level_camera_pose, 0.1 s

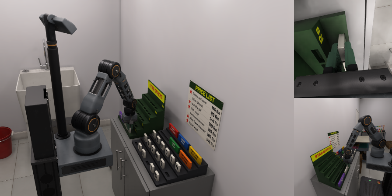R -84 913 1487, 0 100 1, -93 0 -36, 11. Base. Camera 978, 2 42 91, 100 -4 0
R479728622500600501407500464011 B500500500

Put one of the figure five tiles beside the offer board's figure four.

R479729622500600501407500464000
